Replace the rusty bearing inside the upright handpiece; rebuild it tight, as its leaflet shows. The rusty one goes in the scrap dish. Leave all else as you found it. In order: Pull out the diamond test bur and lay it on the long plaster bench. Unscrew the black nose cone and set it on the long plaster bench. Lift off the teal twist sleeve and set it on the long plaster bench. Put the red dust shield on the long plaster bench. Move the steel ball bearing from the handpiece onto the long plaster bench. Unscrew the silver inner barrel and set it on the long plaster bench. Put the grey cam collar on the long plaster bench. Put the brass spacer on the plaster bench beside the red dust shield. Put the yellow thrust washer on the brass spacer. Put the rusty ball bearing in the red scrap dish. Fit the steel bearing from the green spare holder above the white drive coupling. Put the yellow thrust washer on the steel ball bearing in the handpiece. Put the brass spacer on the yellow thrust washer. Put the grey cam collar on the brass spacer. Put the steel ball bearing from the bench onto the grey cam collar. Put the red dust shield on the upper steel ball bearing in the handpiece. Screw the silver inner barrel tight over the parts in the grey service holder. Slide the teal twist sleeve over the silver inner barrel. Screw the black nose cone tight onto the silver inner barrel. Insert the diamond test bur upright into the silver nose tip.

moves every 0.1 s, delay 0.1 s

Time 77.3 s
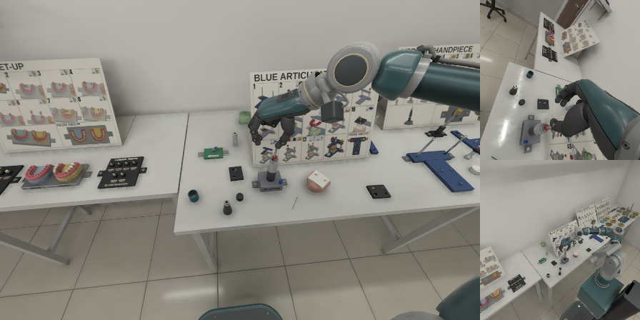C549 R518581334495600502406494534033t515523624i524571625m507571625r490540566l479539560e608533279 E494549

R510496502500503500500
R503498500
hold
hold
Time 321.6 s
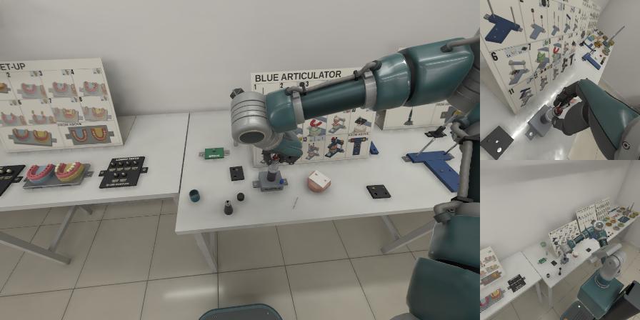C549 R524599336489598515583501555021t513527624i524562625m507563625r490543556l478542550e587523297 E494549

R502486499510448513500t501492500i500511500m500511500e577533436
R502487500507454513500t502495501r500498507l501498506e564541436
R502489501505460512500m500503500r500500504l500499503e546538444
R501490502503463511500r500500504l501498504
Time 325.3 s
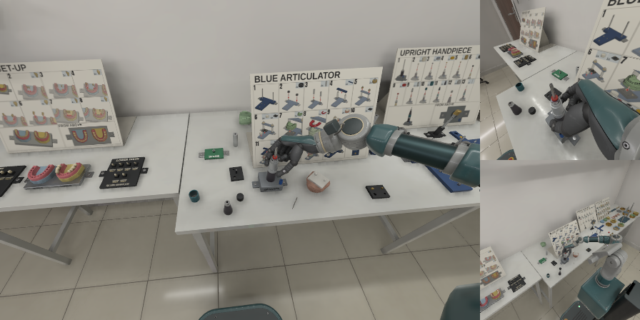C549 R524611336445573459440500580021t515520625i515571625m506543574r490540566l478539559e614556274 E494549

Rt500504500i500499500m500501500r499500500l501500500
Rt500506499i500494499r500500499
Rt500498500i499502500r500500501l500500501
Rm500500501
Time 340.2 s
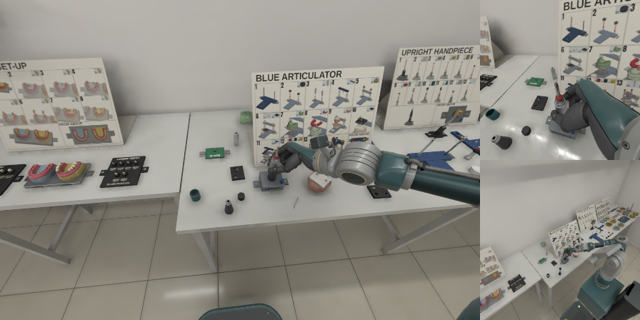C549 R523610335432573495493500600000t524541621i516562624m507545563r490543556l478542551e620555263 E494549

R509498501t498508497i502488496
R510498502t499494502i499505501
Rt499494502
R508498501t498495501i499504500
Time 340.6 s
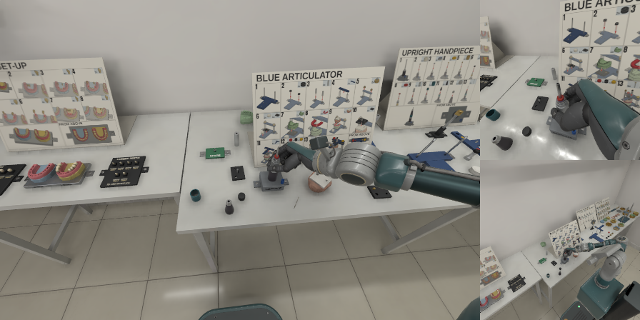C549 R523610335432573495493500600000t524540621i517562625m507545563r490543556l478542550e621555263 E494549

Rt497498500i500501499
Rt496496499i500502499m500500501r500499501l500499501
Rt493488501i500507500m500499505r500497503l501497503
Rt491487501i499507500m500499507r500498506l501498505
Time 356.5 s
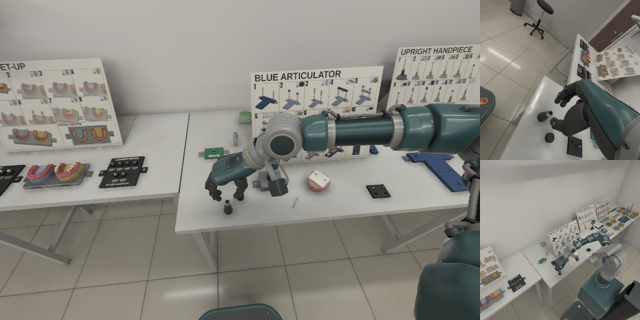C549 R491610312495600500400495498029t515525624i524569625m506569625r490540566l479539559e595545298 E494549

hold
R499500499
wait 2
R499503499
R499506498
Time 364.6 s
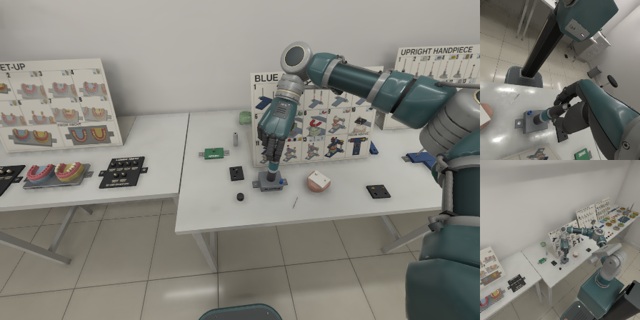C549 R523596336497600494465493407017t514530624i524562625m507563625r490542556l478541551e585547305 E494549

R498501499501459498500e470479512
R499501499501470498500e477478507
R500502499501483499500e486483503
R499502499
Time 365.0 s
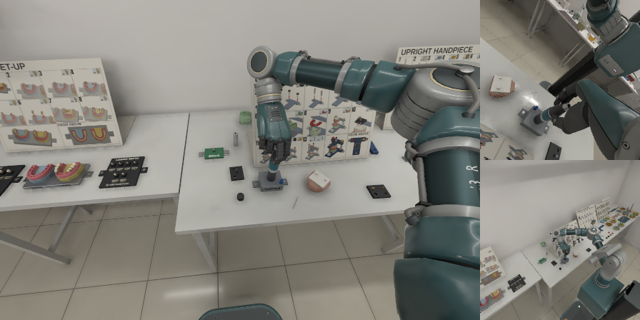C549 R523596336501600493523493403017t515530624i524562625m507563625r490542556l478541551e573540311 E494549

hold
hold
R500500499501512500500e505499498
R500500499501526500500
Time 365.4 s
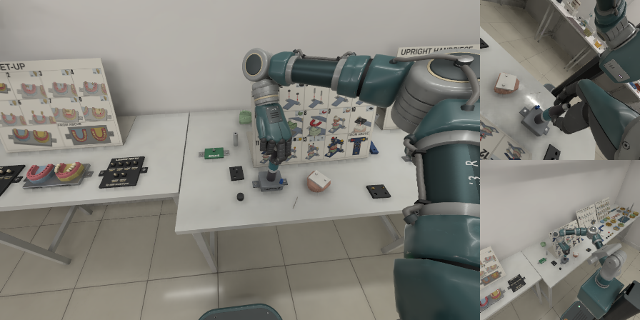C549 R523597336501600494528494404017t515530624i524562625m507563625r490542556l478541551e572538311 E494549

R500500499501540500500e524503489
R500500499500549500500
R500500498500553500500e538501477
R500500498500554500500
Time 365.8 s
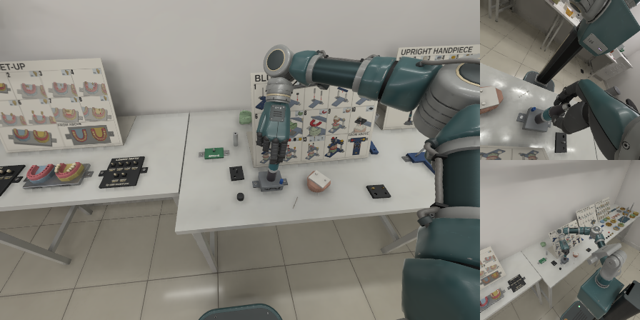C549 R523597336498600495465494406017t514530624i524562625m507563625r490543556l478541551e585538304 E494549

R500500498500554500500e542500467
R500500498501554501500t503517495
R500500498501554500500e538500461
R500500498500553500500e532496461
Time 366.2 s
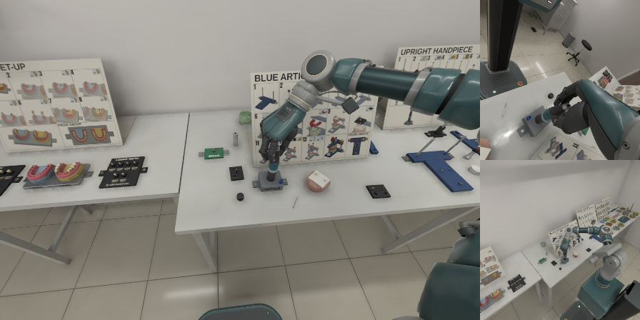C549 R523597336496600498408495460017t514530624i524562625m507563625r490543556l478541551e602538289 E494549

R499500498500548501500
R500501498501544500500
R499501498501540500500e511487477
R499500498501535500500
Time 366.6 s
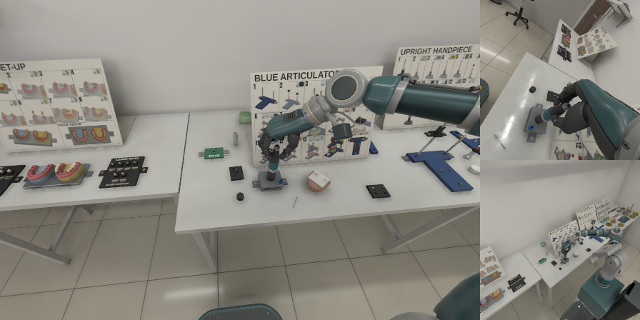C549 R523597336495600500403495522017t514531624i524562625m507563625r490543556l478541551e609536279 E494549

R499500498500532500500e502488489
R499501497500531499500e502498495
R499501497500531499500e502507500
R499501498500533500500e500512506
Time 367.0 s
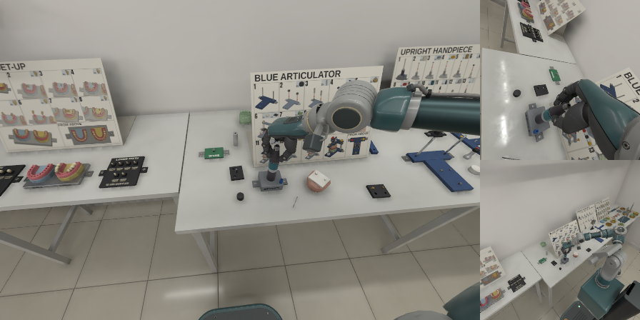C549 R523597336497600503428495570017t514531624i524562625m507563625r490543556l478541551e611532275 E494549

R499500498500534500500t505516495m499492496e497514512
R499500499500540499500e492514522
R499500499500547499500
R498500499500552500500
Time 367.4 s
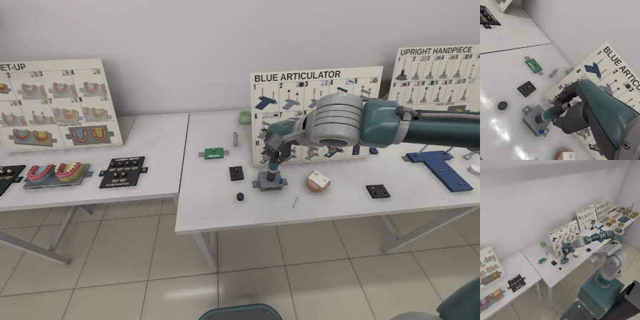C549 R523597336498600504467495594017t515531624i524563625m506563625r490543556l478541551e609536280 E494549

R498500499500554499500
R498500499500554499500e448482542
R498500499500554499500
R499500499499555499500t501516495e448481528
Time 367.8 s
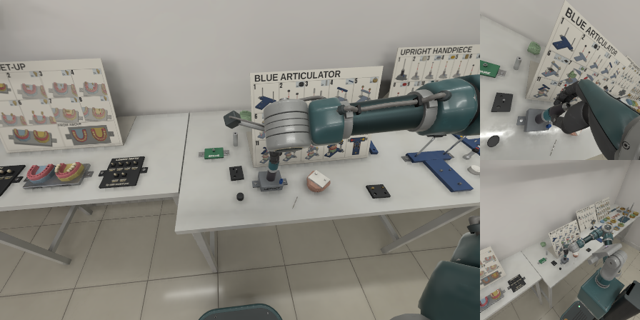C549 R523597336501600505542495590017t516531624i524563625m506563624r490543556l478541551e591530297 E494549

R499500500498555499500t501515495i498491497e448473519
R499500499499548498500t501508498i499496499m500497499e454474511
R499500499499538498500t501500500i500501500m500501500e467484507
R499500499499517499500t501499500
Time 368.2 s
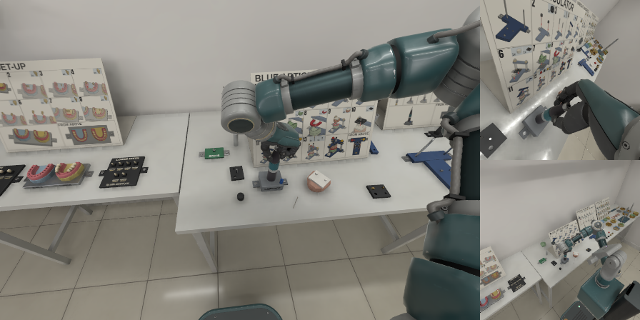C549 R523597336505600502593495536017t515530624i523563625m506563624r490543556l478541551e571521305 E494549

R500500499500491500500t501499500i500502500m500502500
R501499498500469500500t501498500i500502500m500502500
R500499498500455500500t501497500i500504500m500504500
R499500498500448500500t500497500m500502500
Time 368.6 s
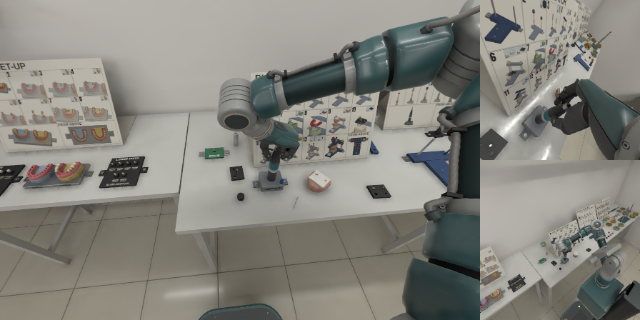C549 R524597336505600502591495540022t516528624i523565625m506565625r490543556l478541551e571519304 E494549

R499500498500446500500
R499499498500446499500t499499500m500501500r500500503l500499502
R499499498501445500500r500499504l500498505e554518462
R500499498501447500500i500501500r500498507
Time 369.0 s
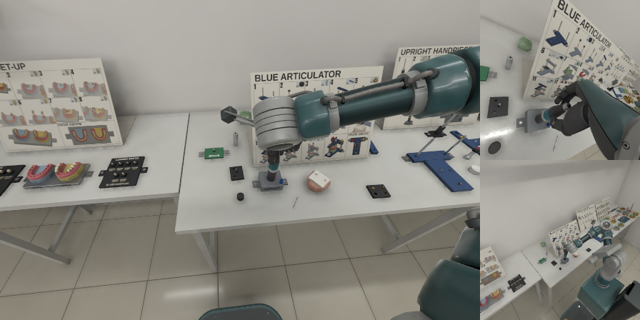C549 R523597336502600504537496593027t516525624i523568625m506567625r490542556l478541552e590522294 E494549

R500499498501450500500m500501501
R500500499500454500500r500501503l501500502
R500500500500460501500r500500502e521516475
R499499500500464501500r500500502l501500502
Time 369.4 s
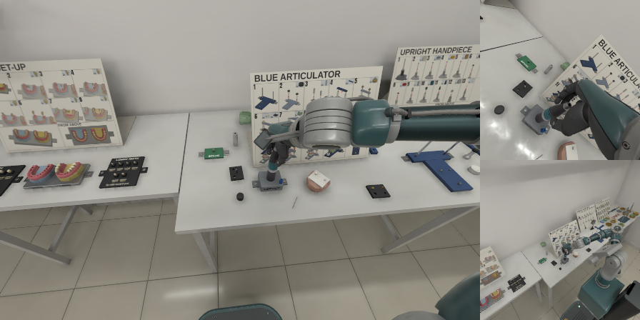C549 R523598335499600504465496593029t515525624i523569625m506569625r490541563l478539556e607531279 E494549

R499498501501466501500l500500502
R500499501501466501500r500500502e508521496
R500500500500466500500r500499501l500500501e506527502
R500500500500466500500e501527508
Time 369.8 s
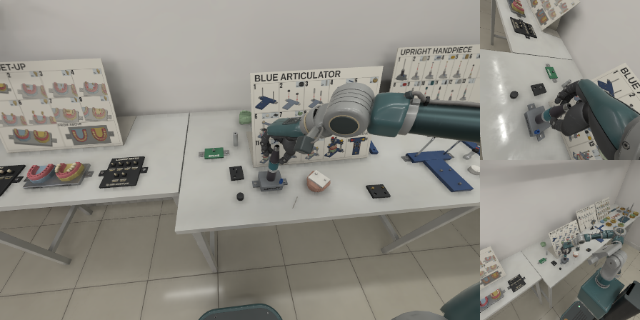C549 R523598336496600503419495559029t515525624i523569625m506569626r490541566l478539559e612540276 E494549

R499499500500462500500e497528514
R499499499500458500500e491526521
R499500499500453500500
R499500500500449500500
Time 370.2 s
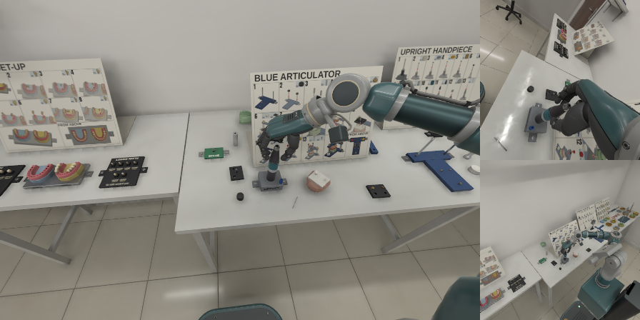C549 R523597336496600500401496513029t515525624i523569625m506569626r490540566l478539559e610548281 E494549

R498500500500446500500e468502538
R498500499500446500500
R499499499500446499500
R499499499500446499500e458495534
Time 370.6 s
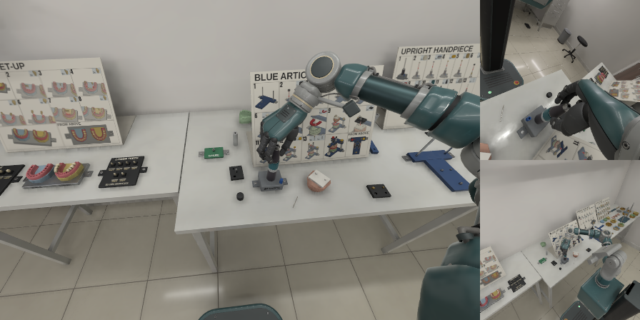C549 R523597335495600497426494432029t515525624i523569625m506569626r490540566l478539559e593550300 E494549

R499499500500445499500t500501500i500499500m500499500e458491529
R499500500501445498500t500505499i500498500m500497499e459487524
R499500499501451498500t500502500m500497500e464479517
R499498499501461498500t500504500i500496500m500495500e471471510
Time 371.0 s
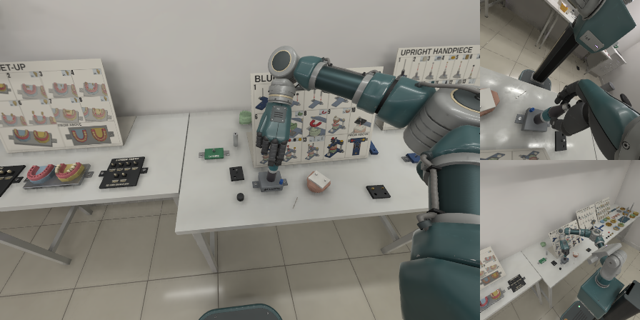C549 R523598335498600494488494401027t515526624i523568625m506568625r490540566l478539559e581548308 E494549

R500498499501474498500t499499500i500496500m500495500e480476505
Ri500496500m500495500
R501500499500497499500i500495500m500495500
Rt500499500i500495500m500495500
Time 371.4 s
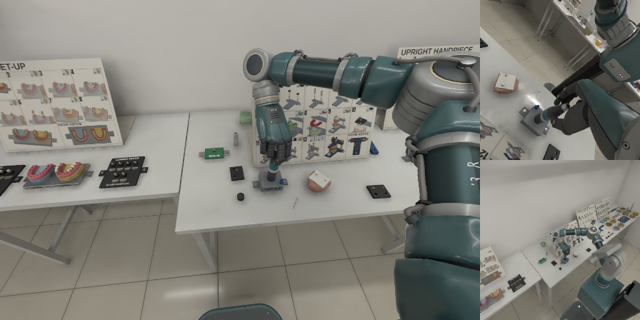C549 R523597336501600495528495404021t515527624i524564625m506562625r490540566l478539559e573539311 E494549

Ri500495500m501500500
R499500500t501504500i500499500m500498499
Rt501510498i499496498m500495497r500501498l500500499
R500501500501507500500t501516496i499493497m500491496r500500497l501500497
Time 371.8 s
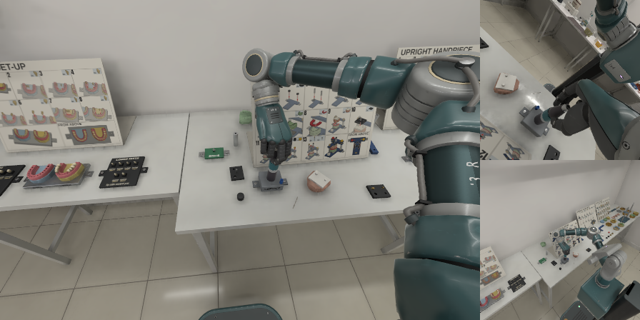C549 R523597336501600494528494404019t515527624i524562626m506561626r490540566l478539559e572539311 E494549

R500501500501519500500t501516495i498491496m500491496e509500496
R500500500500533500500r500500497
R500500500500545500500i498492498r500500497l501501498e526501487
R500501499500552500500t503514496l500500498
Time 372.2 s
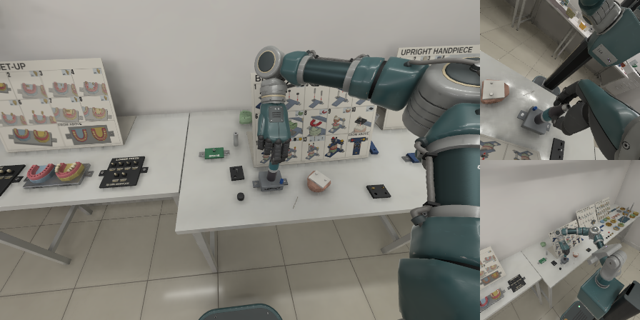C549 R523597336500600494494494400016t514529624i524561625m507561625r490540562l479539556e576539309 E494549

R500500499501554500500m499490496r500500497l500500498
R501500499500555500500i499492497l500500498e542500469
R501500499500555500500
R500501498500555500500r500501498l500501498
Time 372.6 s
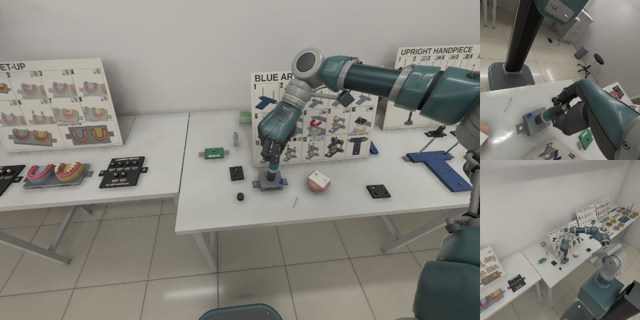C549 R523597336497600496425495434016t514529624i524561625m506561625r490540559l479540554e592539299 E494549

R501501498501555501500e537499459
R501500498501552501500
R500500498500547500500r500501498l500501499
R500501498500544500500e514489474
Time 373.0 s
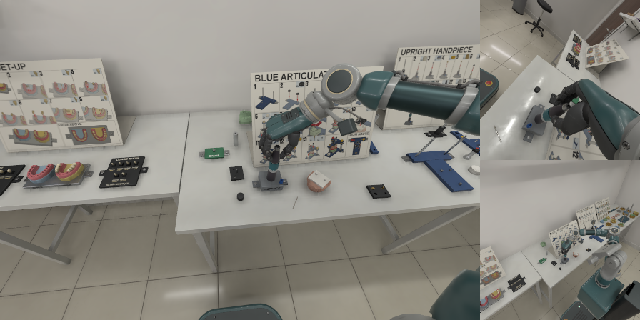C549 R523597336495600500400495505016t514529624i524561625m506561626r490541558l478541552e607538284 E494549

R500501498500539500500
R500500497500534500500r499502499
R499500497500532500500e505496491
R499501497500533500500e504506497
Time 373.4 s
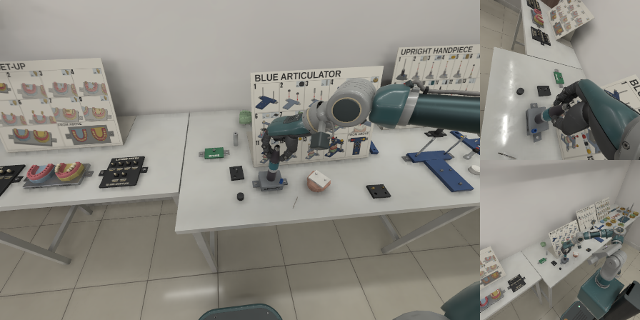C549 R523597336497600503421496561016t515530624i524561625m506561626r490543556l478542551e611533275 E494549

R499501497500534500500e502512503
R499500497500535500500e497513510
R499500497500538500500e492508517
R498500497501543500500
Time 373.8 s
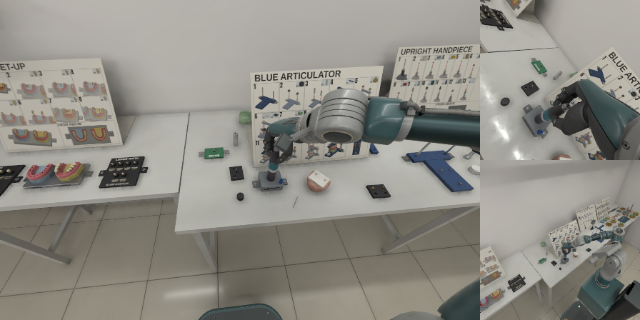C549 R523597336498600504455496589016t515530624i524562625m506561626r490543556l478542551e611536277 E494549

R498500497500547500500
R498500498500551500500e459481540
R498500498500553499500
R498500498500554499500e448484539
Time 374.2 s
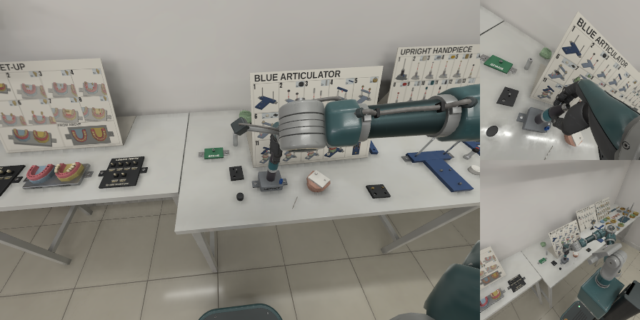C549 R523597336501600505524495597016t515530624i524562625m506561626r490543556l478542551e599532290 E494549

R498500499500555499500
R498500499500555499500e450482525
R498500499500552500500t501510498i499494499m500493497e453476515
R498500499500544499500t500503499i500499499m500498499e462478508
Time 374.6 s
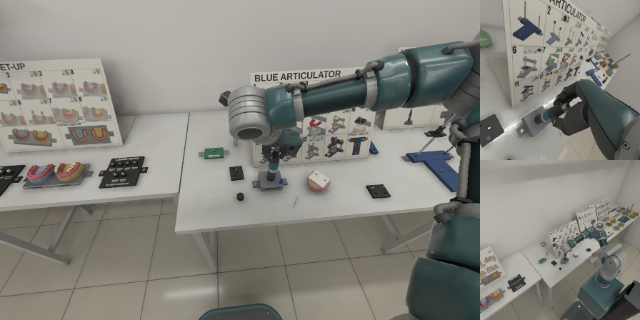C549 R523597336505600503586495551016t515529624i524561625m506560625r490543556l478542551e578525304 E494549

R498500499500530500500t500499500i500501500m500501500e475486504
R499500499500504500500i500502500m500502500
R499500499500479500500t501498500i500502500m500502500
R500500498500461500500t501498500i500502500m500502500
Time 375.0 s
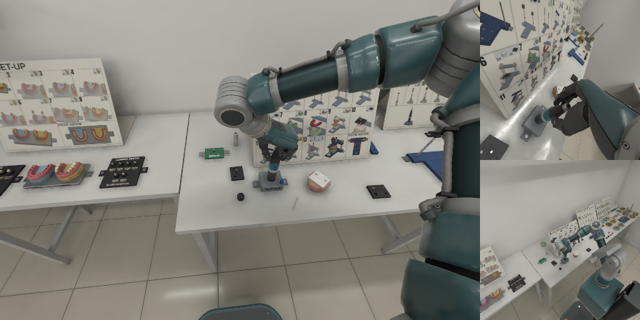C549 R524597336505600501594495534020t515528624i524564625m506563626r490543556l478542551e569518305 E494549

R500500498500451500500t500496500i500504500m500504500
R499499498500447500500t500497500i500503500
R499499498500446500500t500499500i500503500m500505500r500498504l500499502
R499499498500446500500r500499504l501498505e554516465
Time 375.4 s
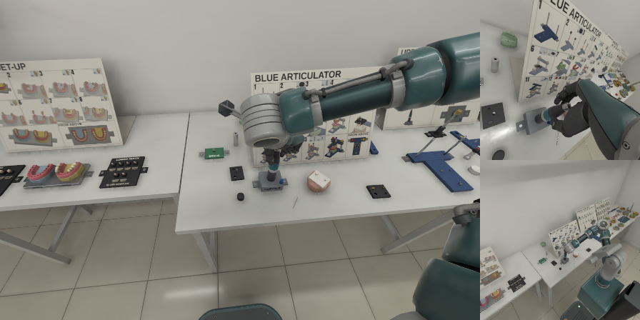C549 R523598336503600503554495584027t515524624i524567625m506566626r490543556l478542551e581519299 E494549

R500499499501447501500r500498507l500499504
R500499499501449501500i499501500r500500504e547525460
R500500499500452500500t500500501r500500503l501499503
R499500500500457501500r500500502
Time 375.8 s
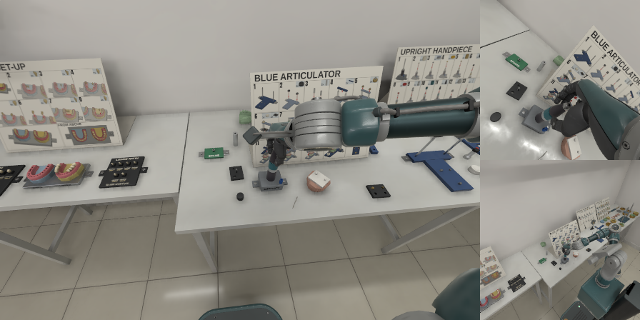C549 R523598335500600504471496596029t515525624i524569625m506569626r490541563l478540556e605529281 E494549

R500500500500463501500r500500502l501499503e518513479
R500499500500466501500r500500502
R499499500500467501500r500500502e509517493
R500499501500467501500r500499501l500500501e508527499
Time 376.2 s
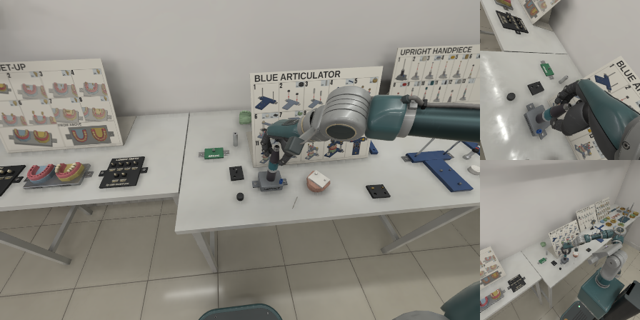C549 R523598336497600503427496568029t515525625i523569625m506569626r490541565l479539559e611535275 E494549

R501500500500467501500r500499501e504528504
R500499500500464500500e499526511
R499499499501459500500e494526517
R499500499500455500500
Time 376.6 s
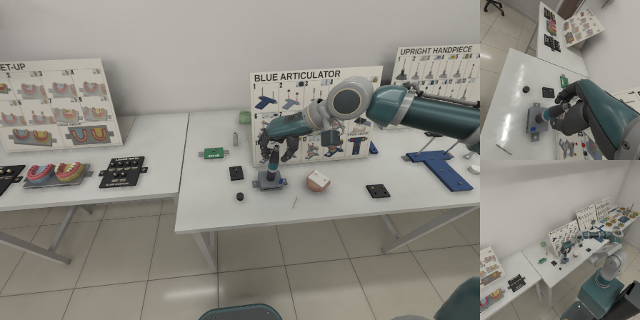C549 R523597336496600501402496521029t515525625i523569625m506569626r490540566l479539560e611546280 E494549

R499500500500451500500
R498499500500448500500
R498500500500446500500
R498500499500445500500e461503539
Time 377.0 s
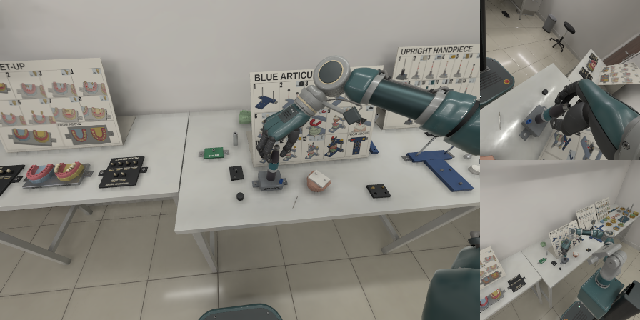C549 R523597336495600497414495448029t515525625i523569625m506569626r490540566l479539560e599549294 E494549

R498500499500445499500e458497536
R499500499500446499500t500503500i500498500m501496500e457493532
R499500500501446498500t500504499i500499500m500498499
R499499500501447498500t501509498i500497499m500496498r500500498l500501498e461485521
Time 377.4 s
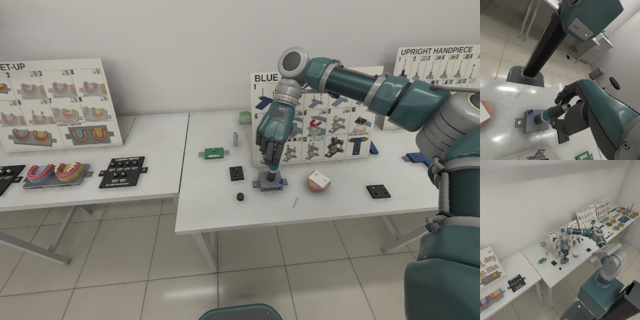C549 R523598335497600494468494405027t515526625i523568625m506568626r490540566l479539560e587549304 E494549

R499499499501456498500t500505500i500496500m500496500r501500500l501500500e468473513
R500498499501467498500t500499500r500500501e474468507
R500499498501481498500t499498500m500497501r500500501l500500501
R500499499i500496500m500495500
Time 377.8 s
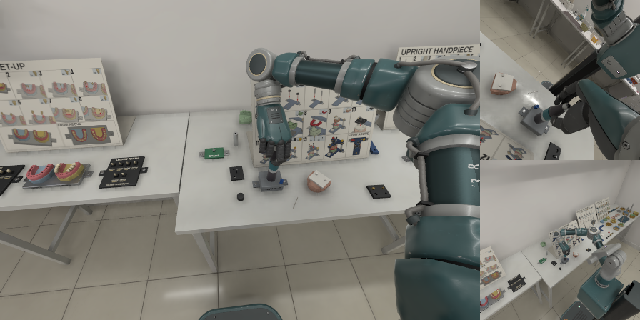C549 R523597335501600494527495404021t516527624i523564625m506563625r490540566l479539559e573538311 E494549

Ri500495500m500495500
Ri501500500m500495500
Rt500506499i500498499m500498498r500500499
Rt501513497i499495498m500495497r500500497l501500498
R500500500500502500500t501518495i498492497m500492495
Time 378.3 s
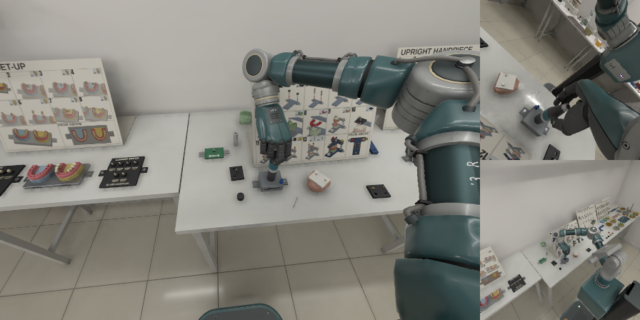C549 R523597336501600495528495404019t515528624i524563625m506561626r490540566l478539559e572538311 E494549

R500500499500512500500r500500497l501501497e505500498
R500500499500525500500i499491498m499490496r500500497
R501500499501539500500r500500497l501500498e522502490
R501500499501549500500t503515496i499492498r500500497l500500498
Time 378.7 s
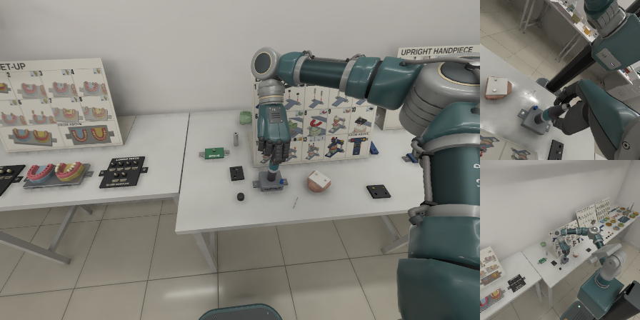C549 R523597336499600495494495400017t514529624i524562625m506561625r490540562l479540556e578539308 E494549

R501500499500553500500r500500497l500500498e537502478
R500500499500554500500
R500500498500555500500r500501497l500501498e541500468
R501500498500555500500
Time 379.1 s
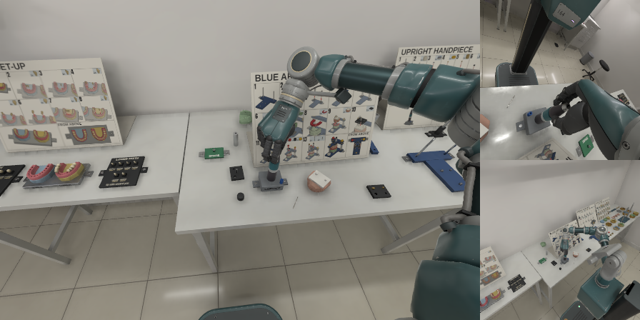C549 R523597336497600496432495427016t515529624i524562625m506561625r490540559l479540554e590539301 E494549

R501500498500554500500e538497460
R500500498501553501500m500491496r499501499l500501498
R500500497501549501500
R500501497500545500500e518492471
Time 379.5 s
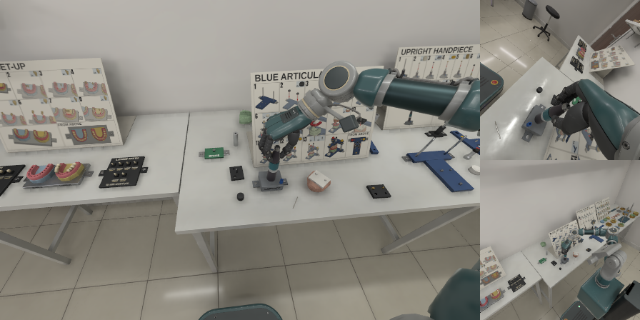C549 R523597336495600500400495497016t515530624i524562625m506561625r490541557l478542552e605538285 E494549

R499501497500540500500i498491497r500501499
R499500497500535500500
R499500497500532500500
R499501497500531499500e503496494
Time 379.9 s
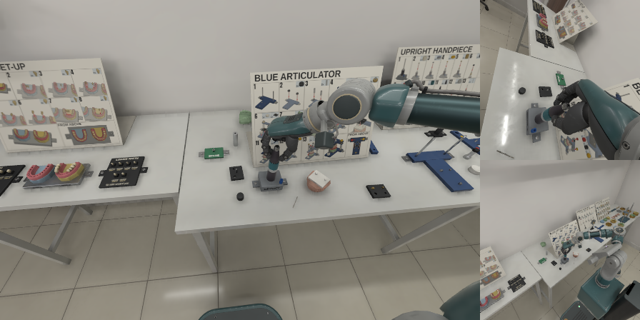C549 R523597336496600502417495556016t515530624i524562625m506561625r490542556l478542551e610532275 E494549

R498501496500532499500e503507500
R499501497500534500500e500513506
R498500497501536500500e496514513
R498500497501541499500e490514523
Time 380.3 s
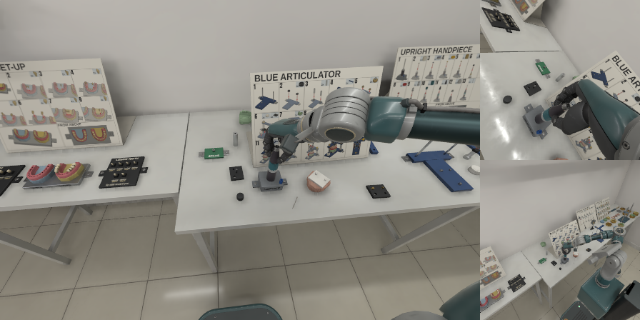C549 R523598336498600504454495589016t515530624i524562625m506561626r490542556l478542551e610536277 E494549

R498500498500547499500
R498500498500551500500
R497500498500553499500
R497500499500554499500e448482542
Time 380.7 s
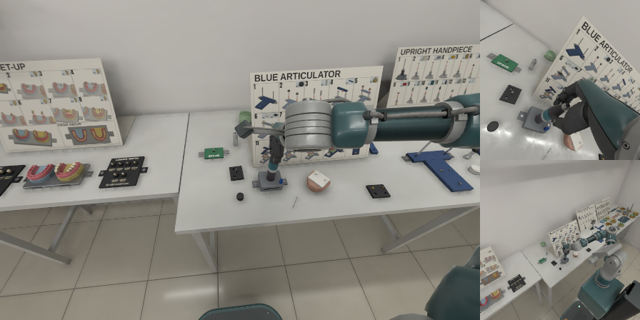C549 R523597336500600505516496599016t515530624i524562625m506561625r490542556l478542551e602535289 E494549

R498500499500555499500
R498500499500555499500e447479528
R498500499500554499500t502514496i499492497m500492497r500501500e447470518
R498500499500547498500t501506499i499496499m500497499e456473511
